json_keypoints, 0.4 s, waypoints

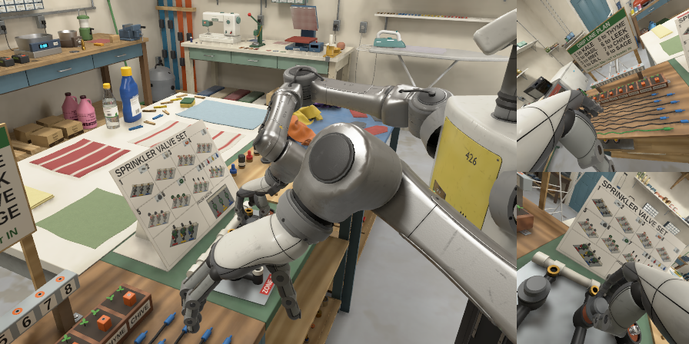R 540 -216 936, 0 0 -100, 83 -55 0, 25, tips 15 29 134, 26 70 135, 6 69 135, -11 46 60. L 560 334 1179, 0 0 -100, -100 0 0, 104, tips 9 10 133, 25 -112 135, 7 -113 135, -11 -113 131. Base. Camera 560 716 1567, -4 -89 -46, -100 4 1
{"right": {"points": [539.5, -216.6, 1056.2, 520.9, -203.7, 936.2, 558.2, -228.6, 936.2], "thumb": [15.0, 28.7, 133.9], "index": [26.0, 70.0, 135.2], "middle": [6.4, 69.5, 135.4], "ring": [-10.9, 46.3, 60.2]}, "left": {"points": [560.3, 334.2, 1298.6, 498.2, 334.2, 1178.7, 621.9, 334.2, 1178.5], "thumb": [8.8, 9.9, 133.1], "index": [24.9, -112.5, 134.8], "middle": [6.5, -112.6, 135.3], "ring": [-11.3, -113.2, 131.3]}, "base": [0.0, 0.0, 0.000]}

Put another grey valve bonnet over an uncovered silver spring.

{"right": {"points": [539.4, -216.3, 1040.6, 526.8, -207.4, 920.6, 552.1, -224.3, 920.6], "thumb": [16.0, 49.6, 127.9], "index": [23.6, 58.8, 131.5], "middle": [6.0, 59.6, 131.2], "ring": [-10.9, 45.5, 60.9]}, "left": {"points": [560.2, 334.2, 1298.6, 498.2, 334.3, 1178.6, 621.9, 334.3, 1178.5]}}
